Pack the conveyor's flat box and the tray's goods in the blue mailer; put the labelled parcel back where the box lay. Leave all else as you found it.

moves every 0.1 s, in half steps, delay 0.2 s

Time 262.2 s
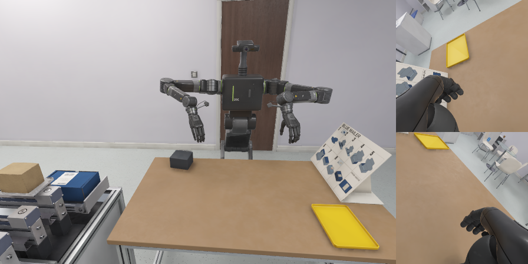C522 R499631555506600505529503404078t514500625i520593625m504593625r488594622l473591608e442567638 L621626534496599510477489597078t515500624i521407625m504407625r487406622l473406607e689579585

hold
R503498501
hold
hold
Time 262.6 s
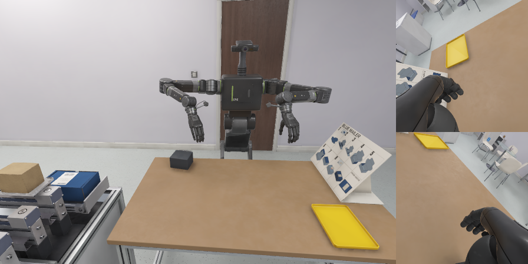C522 R498631555507600505529503404078t514500625i520593625m504593625r488594622l473591608e442567638 L620626534497599510477489597078t515500624i521407625m504407625r487406622l473406607e689579585

hold
R491496515497496499500 L546470490500482500500t500493500i500508500m500506500r500506500l500505502
R478492528496490500500 L590442478502464499500t500488500i500513500m500511500r500511500l500510502
R475490535494488502500 L609430473501458502500t500488500i500512500m500512500r500512500l500511501
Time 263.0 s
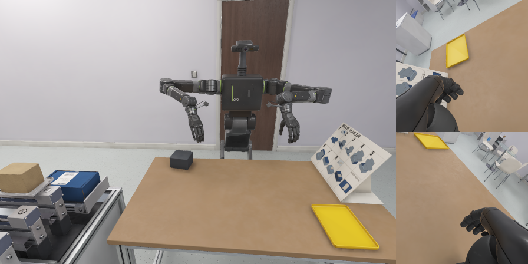C522 R497631556507600505530503405078t514500625i520593625m504593625r488594622l473591608e442568640 L624624533496599510472489595075t515498624i521409625m504408625r487407622l473407608e691578586

R478492536494488502500 L604432474501458502500t500495500m500505500r500505500l500505500
R475492535496488500500 L608440472503458501500t500501500i500500501r500504500l500502500e521474525
R473492532496488500500 L610452468503458501500t501495500i500503500m500501500
R473494532496490500500 L616466466501456502500t500499500i500501500m500502500
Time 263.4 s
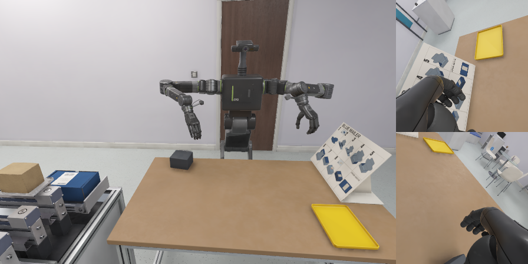C522 R491629564506600501539499408078t514500625i520593625m504593625r488594622l473591608e440572652 L647610527492599510444487582055t515489624i521420625m504418625r487418622l473417609e697572593

R474494533496490500500 L619478467501454502500t500496500i500502500
R475492532496488500500 L621486466501452502500t499500500i500499500
R474492531496488500500 L618492465501452502500m500501500
R473494532496488500500e506512525 L621494466502452499500e492490491
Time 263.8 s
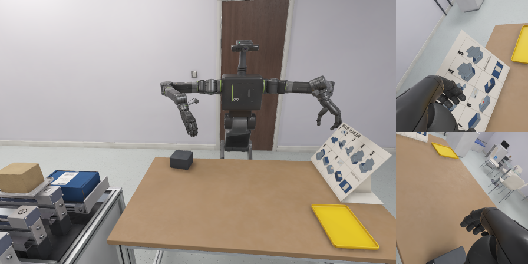C522 R486628570505600498545495411078t514500625i520593625m504593625r488594622l473591608e440576661 L669605521487599508422485561050t515486624i521422625m504420625r487420622l473418609e699571596

R473494532496488500500e510528546 L618494465502454499500e488486484
R472496534496490500500e513540546 L619492464500452500500
R478490528494490502500e512528537 L607494467500456500500t501500500
R485496517 L565496480500474500500
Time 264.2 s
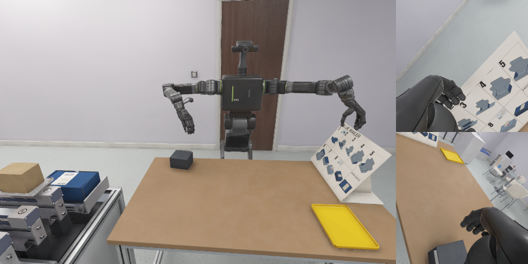C522 R480627577505600494553492416078t514500625i520593625m504593625r488594622l473591608e442581671 L696604513483598505406483528050t514486624i521421625m504420625r487420622l473418609e698570594

L523500492
hold
hold
hold
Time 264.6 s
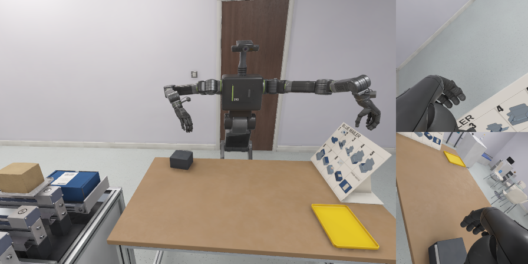C522 R478626579505600493556491418078t514500625i520593625m504593625r488594622l473591608e443585677 L708603509482598502403482513050t515486624i521421625m504420625r487420622l473418609e693568589

hold
R500500500 L497500499
hold
hold
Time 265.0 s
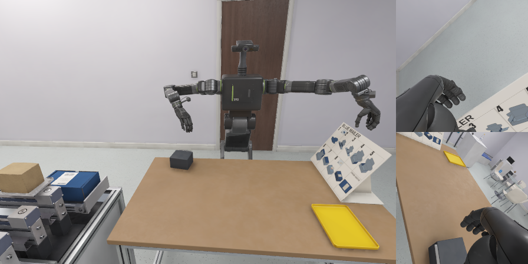C522 R478626579505600493556491418078t514500625i520593625m504593625r488594622l473591608e443585677 L708603509482598502402482513050t515486624i521421625m504420625r487420622l473418609e693568589

hold
L494528499
L492558498
L494564499
L496552500
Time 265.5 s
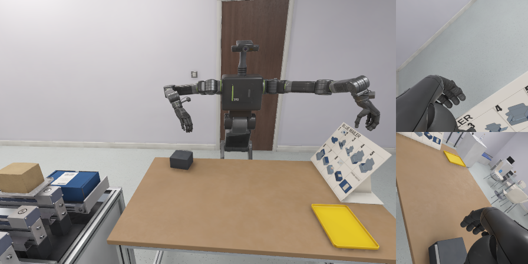C522 R478626579505600493556491418078t514500625i520593625m504593625r488594622l473591608e443585677 L706608509482598502402482513050t515486624i521421625m504420625r487420622l473418609e694570589

L497542499
L497534499
L498518501
hold
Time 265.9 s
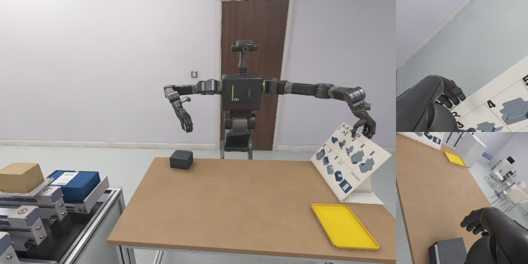C522 R478626579505600493556491418078t514500625i520593625m504593625r488594622l473591608e443585677 L706619509482598502402482513050t515486624i521421625m504420625r487420622l473418609e694575590

L500498500
hold
Lt500497500i500503500m500503500r500503500l500502500
Lt500495500i500505500m500505500r500505500l500504500
Li500505500m500505500r500505500l500504500
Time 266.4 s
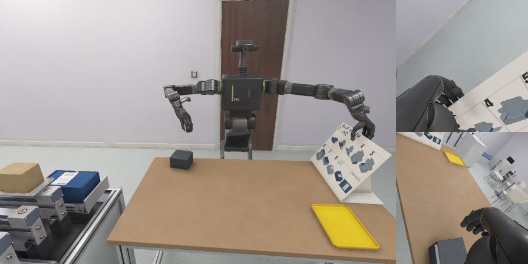C522 R478626579505600493556491418078t514500625i520593625m504593625r488594622l473591608e443585677 L706621509482598502402482513050t515486624i521421625m504421625r487420622l473418609e695575590

Lt500496500i500505500m500505500r500505500l500504500
Lt500496500i500505500m500505500r500505500l500504500
Li500505500m500505500r500505500l500504500
Lt499496500i500505500m500505500r500505500l500504500
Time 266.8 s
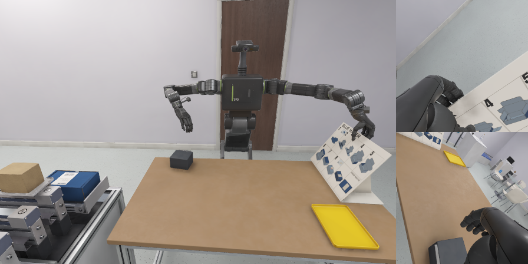C522 R478626579505600493556491418078t514500625i520593625m504593625r488594622l473591608e443585677 L706620509482598502402482513037t516480624i521428625m504428625r487427622l473424609e695575590

Lt499496500i500505500m500505500r500505500l500504500
Lt500496500i500505500m500505500r500505500l500504500
Lt500496500i500505500m500505500r500505500l500505500
Lt500495500i500505500m500505500r500505500l500505500
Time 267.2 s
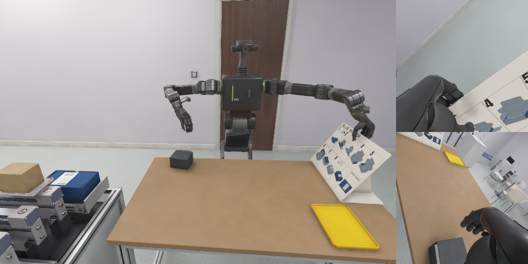C522 R478626579505600493556491418078t514500625i520593625m504593625r488594622l473591608e443585677 L706620509482598502402482513026t515475624i521435625m504435625r487434622l473429609e695575590

Lt500495500i500505500m500505500r500505500l500505500
Lt500495500i500505500m500505500r500505500l500505500
Lt500495500i500505500m500505500r500505500l500506500
Lt500495500i500506500m500506500r500506500l500506500
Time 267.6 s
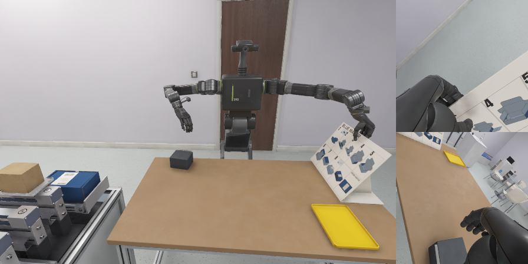C522 R478626579505600493556491418078t514500625i520593625m504593625r488594622l473591608e443585677 L706620509482598502402482513014t515469624i521441626m504441626r487440622l472436609e695575590

Lt500495500i500506500m500506500r500506500l500506500
Lt500495500i500506500m500506500r500506500l500506500
Lt500495500l500506500
Lt500494498i500504498m500502498r500505499l501507500
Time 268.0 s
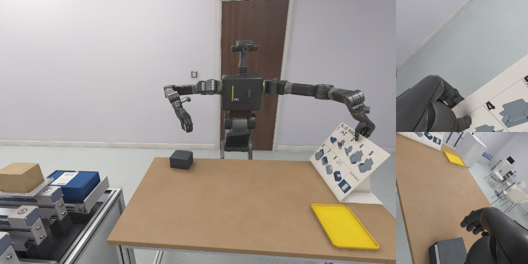C522 R478626579505600493556491418078t514500625i520593625m504593625r488594622l473591608e443585677 L706621509482598502402482513003t515464625i521447626m504447626r487446622l472442610e695575590

Lt502481492i499511495m500503497r500505500l501502499
Lt504470486i499515493m501506496r501504498l502503499
Lt504468484i499515493m501507496r502506497l502503499
Lt503470486l501502499
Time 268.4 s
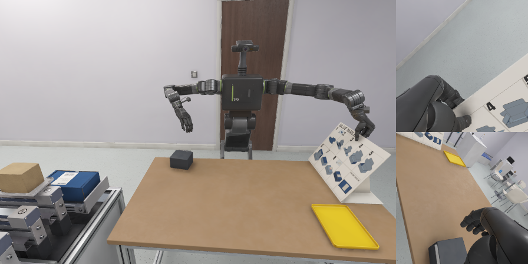C522 R478626579505600493556491418078t514500625i520593625m504593625r488594622l473591608e443585677 L706621509482598502403482513000t516463624i522449625m504449625r487450623l472446610e695575590

Li497516493m500507497r501505498l501503499
Li502517493l501502499
Li500517492l500501500
hold
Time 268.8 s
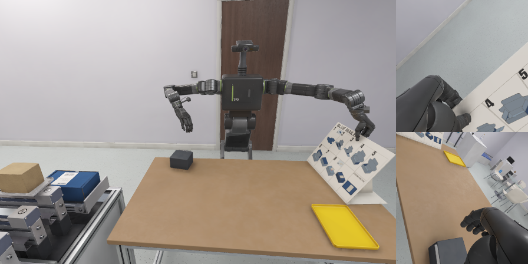C522 R478626579505600493556491418078t514500625i520593625m504593625r488594622l473591608e443585677 L706621509482598502403482513000t517462624i522449626m504450625r488451622l473448609e695575590

L498498501501498497500
L483490504501498494500
L467480504499500491500
L458474505498500489500
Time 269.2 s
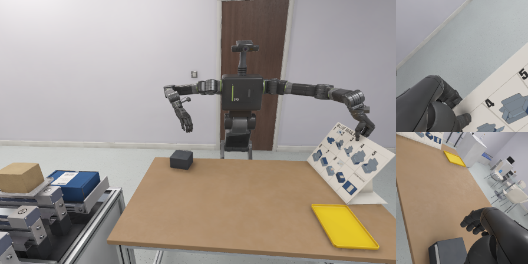C522 R478626579505600493556491418078t514500625i520593625m504593625r488594622l473591608e443585677 L705620509483598502402482512000t516461624i520449625m504450625r487451622l472448610e695575590

L458472505498500489500
L458466505500500488500t501472487l501502499
L459460507501500490500
L464446504499500491500
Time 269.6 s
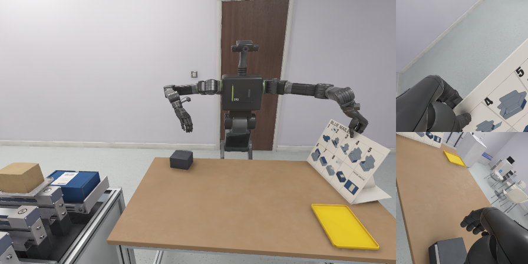C522 R478626579505600493556491418078t514500625i520593625m504593625r488594622l473591608e443585677 L696614510491600501401491513000t517461624i520448626m504450625r488452622l473449609e694573589

L473432503500500493500
L485420502e485464488
L495418503e487460491
L501448502t500472486i499519491m501505497
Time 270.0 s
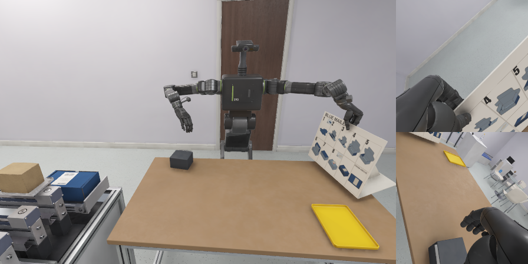C522 R478626579505600493556491418078t514500625i520593625m504593625r488594622l473591608e443584677 L690600511497600501401496513000t517461624i520448626m504450625r488453621l473450608e691568587

L501482502500500500500
hold
Li497518491
hold
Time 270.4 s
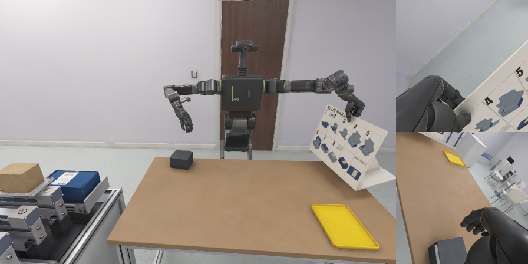C522 R478626579505600493556491418078t514500625i520593625m504593625r488594622l473591608e443585677 L690594511496600501401496513000t517461624i523448626m505450625r488452622l473450608e690565586

hold
L478496507500508500500
L454496513500516500500
L440494517500520500500
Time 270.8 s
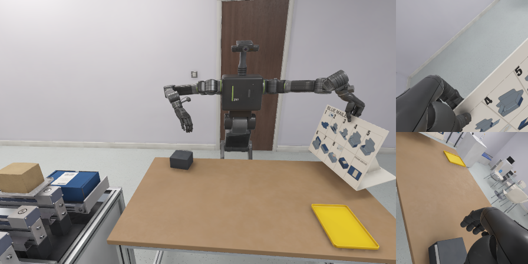C522 R478626579505600493556491418078t514500625i520593625m504593625r488594622l473591608e443585677 L690594511496600501401496513000t517460624i521448626m505450625r488452622l473450608e690565586

L429494519500524500500t499473487e504486507
L417496522500528500500e505468511
L411496524500530500500e497460507
L407496526501532502500e493472500
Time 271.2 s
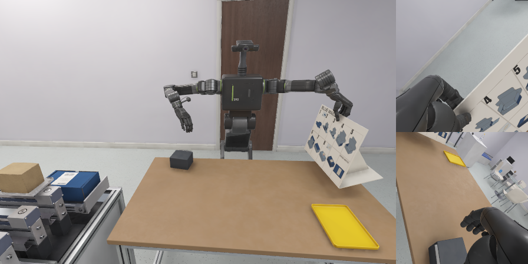C522 R478626579505600493556491418078t514500625i520593625m504593625r488594622l473591608e443584677 L675594514497600501405497530000t517460624i521448626m505450625r488452621l473450608e691565588

L406494527501532502500e489470498
L406494524501532502500e486474492
L407498526501532502500e481488486
L406496524501534502500e479494482
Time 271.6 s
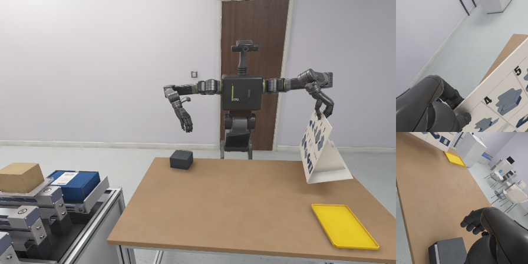C522 R477626579505600493556491418078t514500625i520593625m504593625r488594622l473591608e443584677 L652594521497600502416497555000t517460624i521448626m505450625r488452621l473450608e689556587

L408496523500532500500e472490478
L409496525500532500500e469488477
L409494525501532502500e469490477
L409496525501532502500t498473486i499519491m500505498e462490474
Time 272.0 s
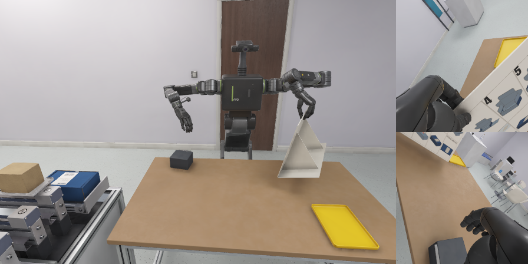C522 R477627579505600493556491418078t514500625i520593625m504593625r488594622l473591608e443585677 L631594526498600502432497574000t517460624i521448626m505450625r488452621l473450608e683554583

L409496525500532500500e459490474
L407496526500534500500e455488474
L407496526501532502500e453488475
L411496524501532502500e452490476
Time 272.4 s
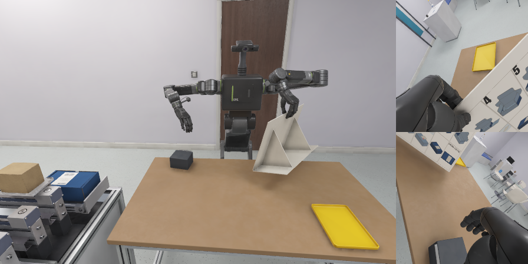C522 R477627579505600493556491418078t514500625i520593625m504593625r488594622l473591608e443585677 L610593532499600503453497588000t516460623i519448626m505450625r488452621l473450608e674552577

L409496525500532500500e449492476
L409496525498532501500e444494476
L409496525499532503500e444494479
L409496525501532502500e440494481
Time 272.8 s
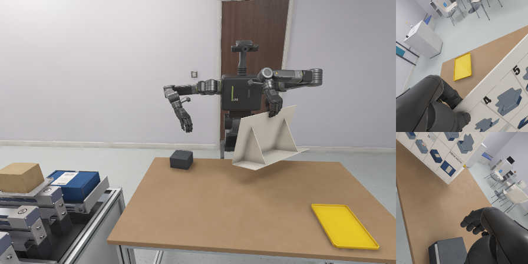C522 R477627579505600493556491418078t514500625i520593625m504593625r488594622l473591608e443585677 L590593537500600503476497597000t516460623i519448626m505450625r488452622l473450608e662550572

L409496525500532500500t498474487i500520490e437492483
L407496526500534500500
L406498527501534502500
L407504526501534502500t498473487i498519491
